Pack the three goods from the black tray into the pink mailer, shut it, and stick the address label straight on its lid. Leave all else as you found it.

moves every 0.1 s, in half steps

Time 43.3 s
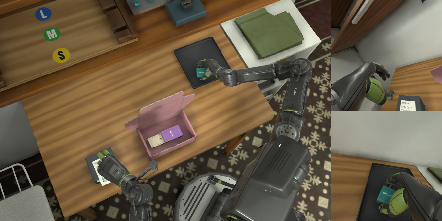C568 R567873456459591503491492599047t515517624i524579625m507578625r490540560l479540554e661805423 L466811328471586541572548450036t515479624i524428625m506427625r490460566l479461559e503802222

R501456497
R501454496t502517497r500501498l500501498
R499464498
R499482498
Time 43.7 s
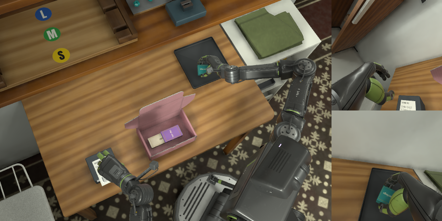C568 R567865456458591503491492599047t515517624i523579625m506578625r490541558l478541552e663803422 L467810328471586541572548450036t515479624i524428625m506427625r490460566l479461559e503802222

Rm500493498r499501499l500501499
hold
hold
Rr500501499 B499504497
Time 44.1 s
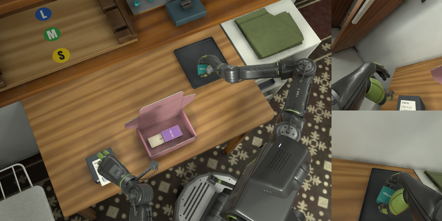C568 R567865456458591503491492599047t515517624i523579625m506578625r490542557l478542551e663803422 L467810328471586541572548450036t515479624i524428625m506427625r490460566l479461559e503802222

B496514487
B493528473
B490541460
B487550451
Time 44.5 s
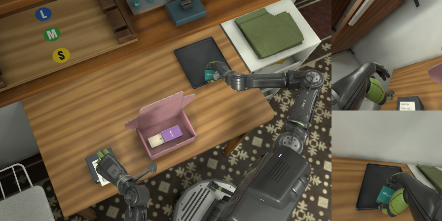C568 R578865446459591507500492600047t516517624i523579625m506578625r490542556l478542551e669803408 L466810328475586544567548444036t515479624i524428625m506427625r490460566l479461559e494802218

B486555447
B487556447
B488552450
B490543458
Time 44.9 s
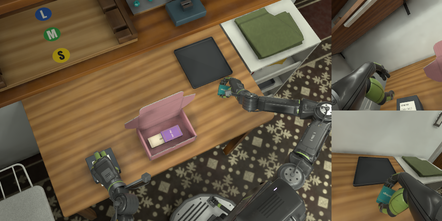C568 R593865426461591514515492598047t515517624i523579625m506578625r490542556l478542551e677803374 L464810327482586548558548434036t515479624i524428625m506427625r490460566l479461559e475802216

B492531469
R504502505 B495517483
hold
hold
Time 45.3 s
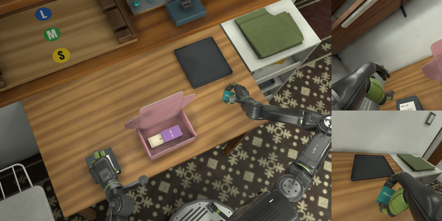C568 R597865421461591516520492598047t516517624i523579625m506578625r490542556l478542551e679803361 L463810328484586548555548432036t515479624i524428625m506427625r490460566l479461559e467802216

R503502503500500500500
hold
hold
hold
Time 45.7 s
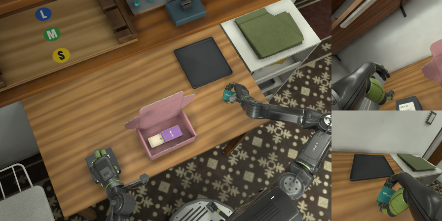C568 R597865421461591516519492598047t516517624i523579625m506578625r490542556l478542551e679803361 L464810328484586548555548432036t515479624i524428625m506427625r490460566l479461559e468802216

hold
hold
R502498499
hold
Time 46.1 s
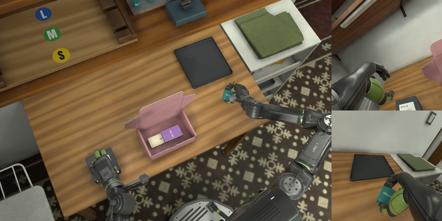C568 R597865421461591516520492598047t516517624i523579625m506578625r490542556l478542551e679803361 L464811328484586548555548432036t515479624i524428625m506427625r490460566l479461559e468802216

R488480487500498500500 L501498504501500496500
R463450468500492500500 L500500519502502485500
R436438449500486500500 L499504532501502477500
R417452436500482500500 L501506535502502474500
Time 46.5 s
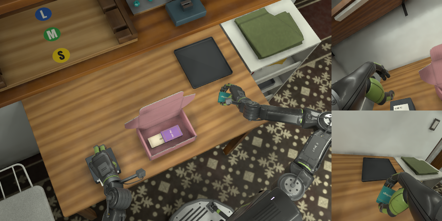C568 R587856414460591513512491599047t516517624i523579625m506578625r490542556l478542551e677802363 L464811333495587548559541431036t515479624i524428625m506427625r490460566l479461559e467802219

R409468428500480500500 L500504534502502474500
R407476422500478500500 L499504530502502474500
R408478420500474500500 L500502527502502474500
R410482419500472500500e437496534 L501502525503502476500
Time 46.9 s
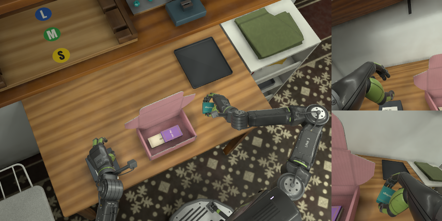C568 R567851397459591506494491599047t516517624i523579625m506578625r490542556l478542551e666803370 L465812341513586550565530430036t515479624i524428625m506427625r490460566l479461559e467803226

R412484418501470502500e434492531 L501502523503504476500
R412484418501468502500 L499504523502504474500
R407486422500468500500 L499504523502502474500
R402488428500470500500 L499504525502502474500
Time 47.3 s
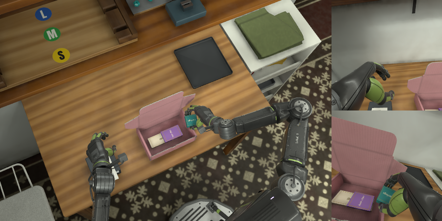C568 R546849380459591496471491595047t516517624i523579625m506578625r490542556l478542551e650802377 L465813346531581550568518429036t515479624i524428625m506427625r490460566l479461559e467805231

R397488438498474501500 L500504527502502474500
R391488446498478501500e391492513 L501506531503502476500
R390490455501482502500 L502506535501502477500
R394496462501486502500 L502504535500502481500
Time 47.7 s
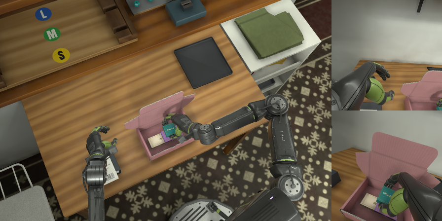C568 R522847369460591489457491590047t516517624i523579625m506578625r490542556l478542551e627802380 L465815354546573550569505428036t515479624i524428625m506427625r490460566l479461559e468807238

R410508467500488500500 L504502532502500485500
R432526475500492500500 L505504530502500487500e506500532
R460528485501496502500 L505502522501500489500
R486516494 L503498510501500496500
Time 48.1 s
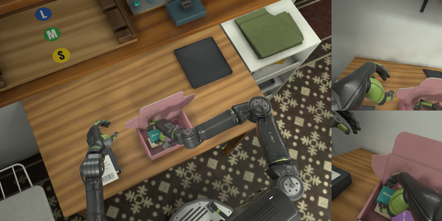C568 R509852365461591487452492587047t516517624i523579625m506578625r490542556l478542551e611804378 L466816360553568550569499428036t515479624i524428625m506427625r490460566l479461559e469807245

hold
hold
hold
hold
hold
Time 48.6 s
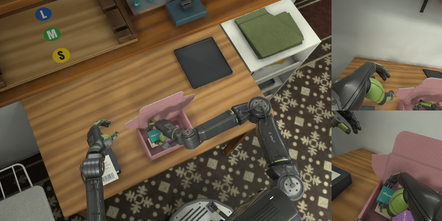C568 R509852365460591487452491587047t516517624i523579625m506578625r490542556l478542551e611805378 L466816360553568550569500428036t515479624i524428625m506427625r490460566l479461559e469807245

R504498501
hold
R504498501
hold
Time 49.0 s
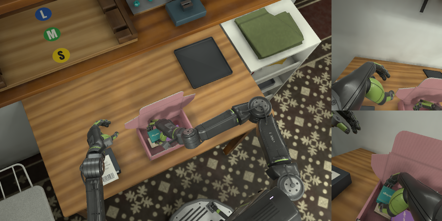C568 R509852365460591487452491587047t516517624i523579625m506578625r490542556l478542551e611805378 L466816360553568550569500428036t515479624i524428625m506427625r490460566l479461559e469807245

hold
R503528495
R504556492500498500500
R505566494
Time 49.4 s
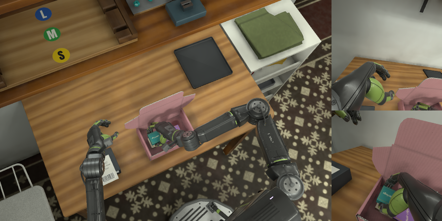C568 R509860364461591487451492587047t516517624i523579625m506578625r490542556l478542551e611808378 L466816360553568550569500428036t515479624i524428625m506427625r490460566l479461559e469807245

R504562499
R504548499
R503532497t502513498i500493499m500495499
R501514497t501504500i500498500m500498500
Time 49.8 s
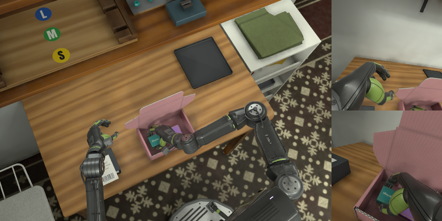C568 R510870364461591487451492587047t516517624i524580625m506578625r490542556l478542551e611814377 L466816360553568550569500428036t515479624i524428625m506427625r490460566l479461559e469807245

R502504499t500499500i500501500m500501500
Rt499497500i500503500m500503500
Rt499496500i500505500m500505500
Rt499493500i500506500m500506500r500500503l501498502
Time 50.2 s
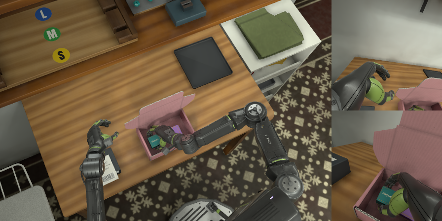C568 R510870364460591487451491587056t515512624i524584625m506582625r490542556l478542551e611815377 L466816360553568550569500428036t515479624i524428625m506427625r490460566l479461559e469807245

Rt500495500i500502500m500504500r500499504l501497503
Rm500501500r500498507l500498505
Rr500499505
Rr500499504l500500502
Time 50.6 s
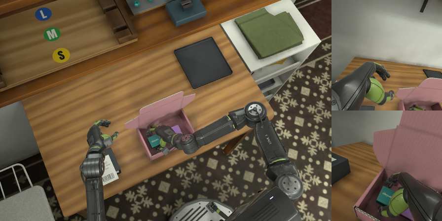C568 R510870364460591487451491587062t515508624i524585625m506585625r490540564l478539556e611815377 L466816360553568550569500428036t515479624i524428625m506427625r490460566l479461559e469807245

Rr500500502l501500502
Rr500500502
Rl501500502
R502490499 L504498499t500499500
R504450501l500500501 L506502500t500495499i500502500m500502499r500500499l500500499
R511408503501502502500t500502500i500499500 L507504502t500499500i500499500m500501500l500501500
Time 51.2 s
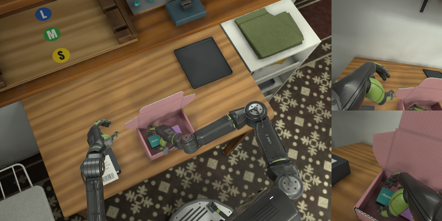C568 R510866364460591487451491587062t515508624i524585625m506585625r490540566l479539559e612813377 L466816360553568550569500428034t515477624i524428625m506428625r490460566l479461559e469808245

R530392508499504503500t500506500i500497500m500497500r500500499 L509506501t500496500i500502500m500502500
R548396514497504505500t500503500i500497500r500500501l500500501 L509506501t500502500i500499500m500499500
R574420523494508508500t500505500i500497500m500497500r500500499l500501500 L509504501t500497500i500503500m500502500l501500500
R595446529493512511500t499502500i500496500m500497500r500500501e607478507 L509504503t500501500i500499500m500499500r500500501
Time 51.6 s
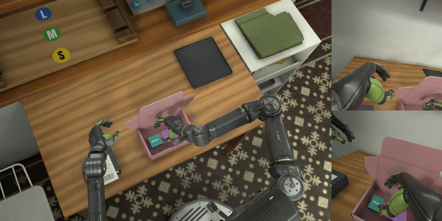C568 R520845367456589487456491589054t516513624i524582625m506582625r490540566l478539559e624803380 L467818360553568550569500428032t515476624i524429625m506429625r490460566l479461559e469808245

R601462534490514516500t500504500i500498500r500500499l501500500e618490497 L512508505t500496500i500501500m500502500r500500499
R590470535489516518500t500503500i500496500m500496500r500500501e616498489 L514510506t500501500i500501500m500501500r500500501
R568470536487520519500t500503500i500498500m500498500r500500499 L513510507
R547466538487520519500t500508499i500495500m500496499r500500498l500500498 L511510509t500501500i500499500
